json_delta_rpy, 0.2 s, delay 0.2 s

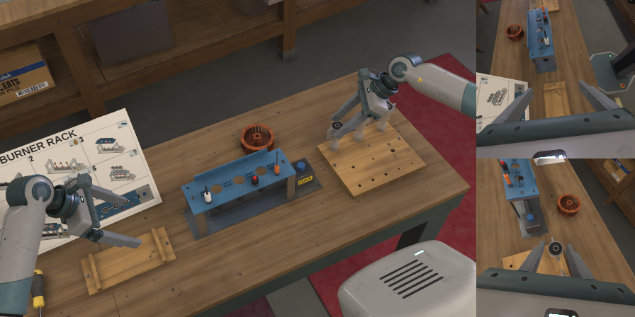R 721 -347 126, 24 52 -82, 91 -42 0, 56. L 633 296 197, 0 -56 -83, -100 0 0, 120. Base. Camera -32 235 1162, 58 -21 -78, -41 -91 -6

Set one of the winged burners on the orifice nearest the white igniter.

{"right": {"rotation": {"roll": 0.2, "pitch": -0.1, "yaw": 0.0}}}
